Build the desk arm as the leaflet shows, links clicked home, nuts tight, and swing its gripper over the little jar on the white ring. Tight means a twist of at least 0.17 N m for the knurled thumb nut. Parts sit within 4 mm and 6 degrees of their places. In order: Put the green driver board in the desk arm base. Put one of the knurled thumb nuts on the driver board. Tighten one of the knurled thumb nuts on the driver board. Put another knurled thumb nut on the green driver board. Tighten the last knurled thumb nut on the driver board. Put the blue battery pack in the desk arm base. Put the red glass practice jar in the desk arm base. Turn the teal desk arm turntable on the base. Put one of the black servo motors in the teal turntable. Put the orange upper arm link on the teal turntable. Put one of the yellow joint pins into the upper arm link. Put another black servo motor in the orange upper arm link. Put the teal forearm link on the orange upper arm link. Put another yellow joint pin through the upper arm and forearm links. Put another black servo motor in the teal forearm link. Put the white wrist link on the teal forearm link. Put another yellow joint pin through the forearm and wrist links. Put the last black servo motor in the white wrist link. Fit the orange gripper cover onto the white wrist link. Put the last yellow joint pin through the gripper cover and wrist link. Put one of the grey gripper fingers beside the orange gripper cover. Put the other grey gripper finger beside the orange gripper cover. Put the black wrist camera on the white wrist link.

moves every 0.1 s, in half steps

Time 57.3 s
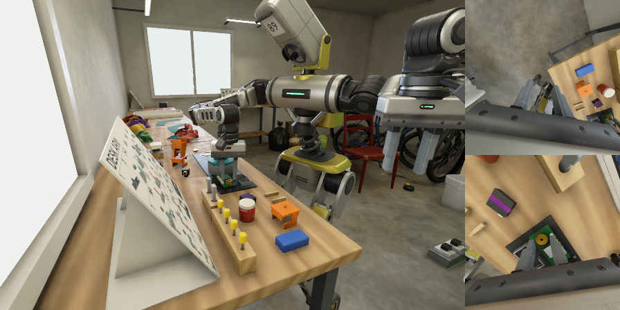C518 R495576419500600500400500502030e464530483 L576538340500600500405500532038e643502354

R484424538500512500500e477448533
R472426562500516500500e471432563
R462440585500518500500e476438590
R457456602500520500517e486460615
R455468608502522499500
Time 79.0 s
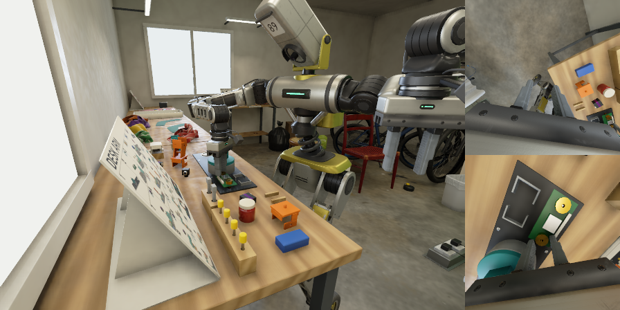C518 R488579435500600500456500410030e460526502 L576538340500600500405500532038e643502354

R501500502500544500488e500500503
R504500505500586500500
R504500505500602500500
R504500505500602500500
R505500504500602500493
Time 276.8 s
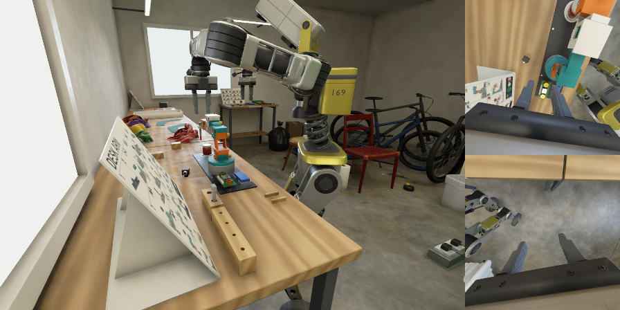C518 R522523585500600500442500582064e587493604 L471526450499600501593501537034e496479382

L525520379
L525522379
L524524380
L524528380
L525532382
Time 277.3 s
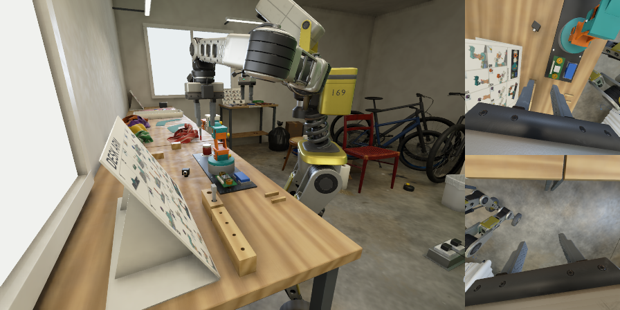C518 R522523585500600500442500582064e587493604 L478532417499600500593500537034e518488358

L524534385
L523542389
L522552392
L520564406
L516578427
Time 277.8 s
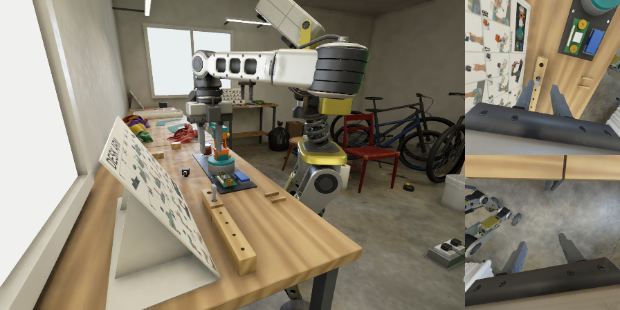C518 R522523585500600500442500582064e587493604 L484543390500600500593500537034e544495347

Re500498500 L510578451e536512495
L504564476
L499540493
hold
L500502500
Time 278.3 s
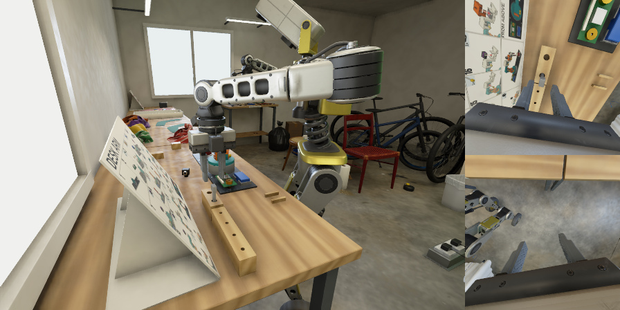C518 R522523585500600500442500582064e587493604 L486560381500600500593500537034e549496347

hold
hold
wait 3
L498518501
L498534501
L498536501
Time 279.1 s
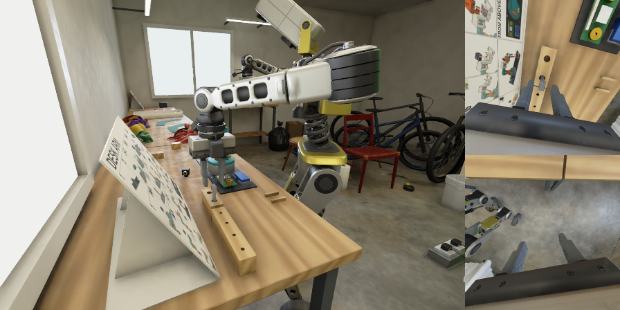C518 R522523585500600500442500582064e587493604 L485564381500600500593500537034e548496347

L498528501
L500516500
L500506500
hold
L500500500500500500466
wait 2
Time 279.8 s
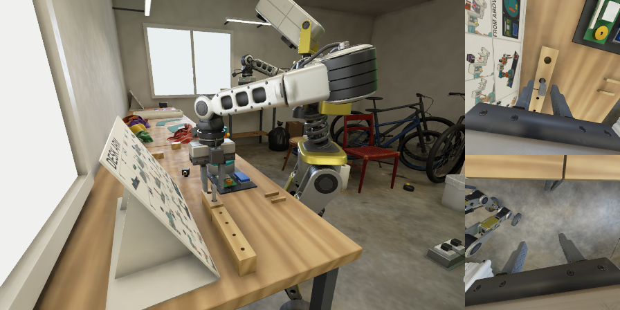C518 R522523585500600500442500582064e587493604 L485567381500600500593500537034e547496347

hold
hold
hold
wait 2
L500472500
L501442502
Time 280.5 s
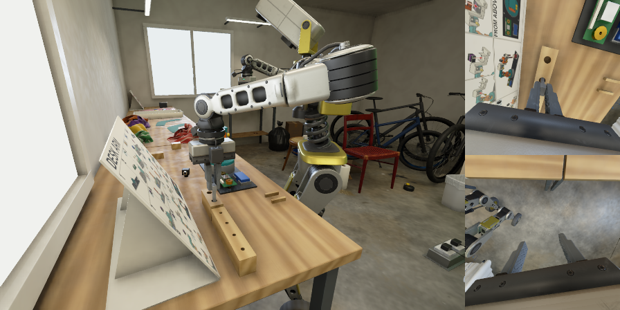C518 R521523585500600500442500582064e587493604 L485565381500600500593500537011e547496347

L505420509
L509410518
L520414545
L529424574
L534440595
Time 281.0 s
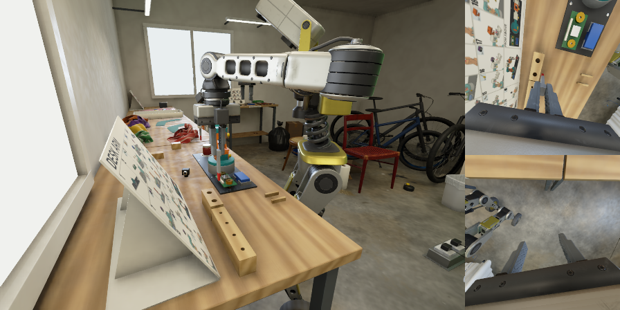C518 R522523585500600500442500582064e587493604 L489542391499600500593501537011e547495347

L533454608
L531464615
L529470619e405468534
L524476623e394456547
L520478624
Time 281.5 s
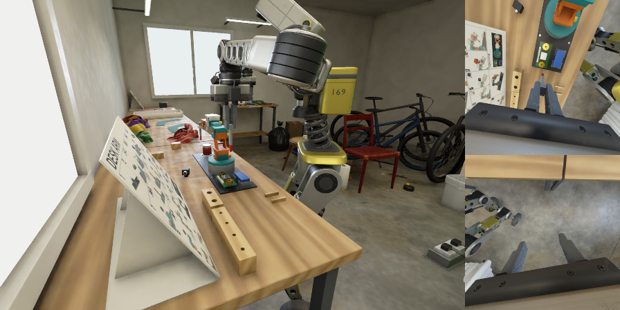C518 R522523585500600500442500582064e587492604 L497532421499600499593501537011e523488355

L518480625
L514480626
L510482627
L507482626e422456621
L503484627e437460625
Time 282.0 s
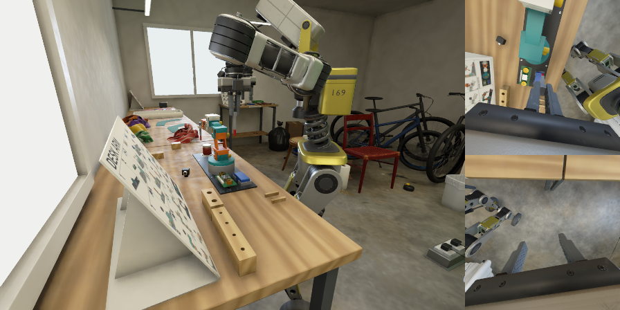C518 R522523585500600500442500582064e587493604 L501527451500600499593501536011e496476383

L498484628e451468626
L493484627e464476624
L487484627503498500500
L478484626
L469486623
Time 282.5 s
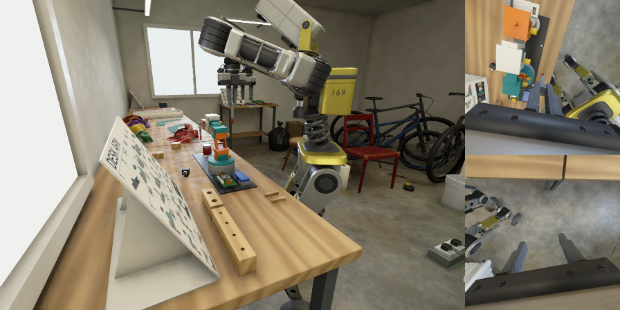C518 R522523585500600500442500582064e587493604 L498522488500600499593500537011e488469417

L458486619
L447486612
L433490590
L422498566
L421512529
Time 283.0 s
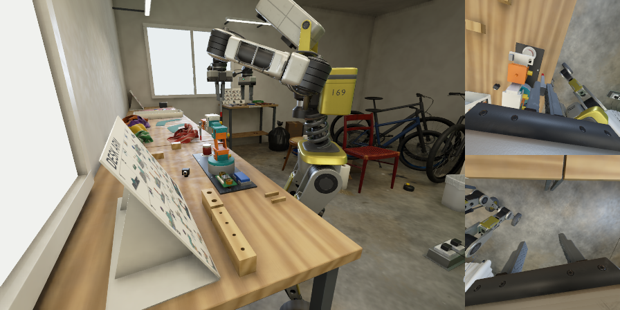C518 R522523585500600500442500582064e587493604 L483518514500600500593500537011e491471443

L430526501
L454536493
L478536494
L492524496
hold
